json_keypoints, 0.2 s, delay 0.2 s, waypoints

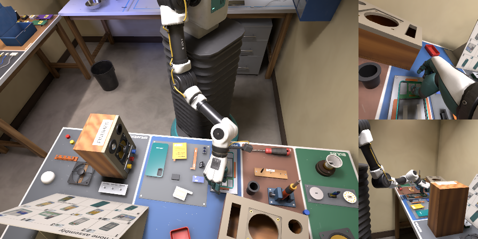R 513 -428 34, 29 -4 -96, 31 -94 14, 25, tips 15 19 124, 15 75 125, 6 43 74, -9 40 66, -22 39 59. Base. Camera 650 -675 867, -49 33 -81, 66 75 -9
{"arm": {"points": [477.7, -422.8, 148.3, 505.6, -406.6, 30.5, 519.7, -449.3, 36.7], "thumb": [14.6, 18.8, 123.9], "index": [14.8, 74.8, 125.2], "middle": [6.4, 43.5, 74.3], "ring": [-9.4, 39.8, 65.9], "little": [-21.5, 39.1, 59.3]}, "base": [0.0, 0.0, 0.000]}

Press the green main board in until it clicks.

{"arm": {"points": [475.2, -423.3, 132.0, 502.4, -406.2, 14.2, 516.9, -448.5, 20.0], "thumb": [15.0, 18.9, 124.0], "index": [14.8, 74.6, 125.1], "middle": [6.4, 43.6, 73.9], "ring": [-9.5, 39.8, 66.0], "little": [-21.4, 39.0, 59.3]}, "base": [0.1, 0.2, 0.001]}
